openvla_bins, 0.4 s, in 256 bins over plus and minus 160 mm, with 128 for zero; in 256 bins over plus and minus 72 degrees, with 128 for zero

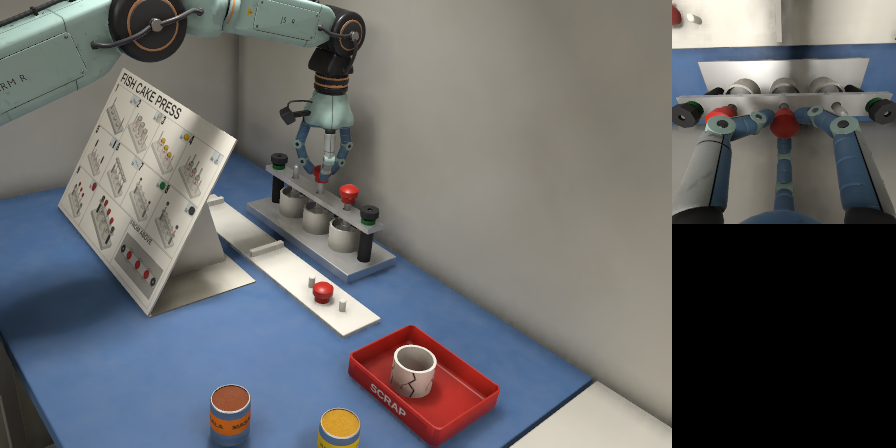R -24 -101 1149, -10 88 46, -15 -47 87, 27, tips 0 -21 146, 19 11 146, -19 11 146. Base. Camera 595, 9 -88 -47

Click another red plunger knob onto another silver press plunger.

127 135 132 128 128 128 22 128 128 128 128 128 128 128 128 128 128 128 128
